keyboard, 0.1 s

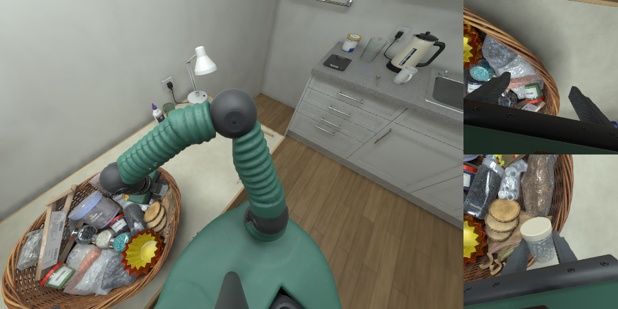R -286 594 215, -6 97 24, 24 -22 95, 41. L -524 579 -176, -28 96 8, -71 -15 -68, 110. Base. Camera 844, 0 84 54, 100 0 0

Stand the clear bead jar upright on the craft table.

R> d8 w23 i2 e1 j3 x5 L> d3 f2 w6 e4 l1
